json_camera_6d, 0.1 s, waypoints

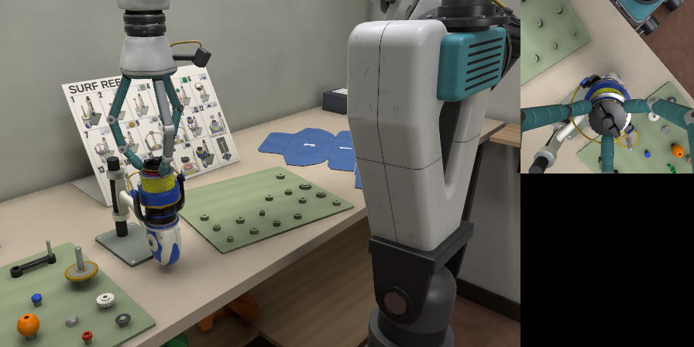R -170 -18 757, -1 92 39, -45 34 -82, 40, tips 0 -26 199, 23 14 199, -23 13 199. Camera 486, 1 -92 -39
{"arm": {"position": [-0.170, -0.018, 0.757], "rotation": [0.891, 0.188, -0.414, -0.455, 0.344, -0.822], "gripper": 0.040, "thumb": [0.000, -0.026, 0.199], "index": [0.023, 0.014, 0.199], "middle": [-0.023, 0.013, 0.199]}}

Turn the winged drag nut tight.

{"arm": {"position": [-0.170, -0.018, 0.757], "rotation": [0.959, 0.122, -0.257, -0.285, 0.371, -0.884], "gripper": 0.040, "thumb": [0.000, -0.027, 0.199], "index": [0.024, 0.013, 0.199], "middle": [-0.023, 0.014, 0.199]}}
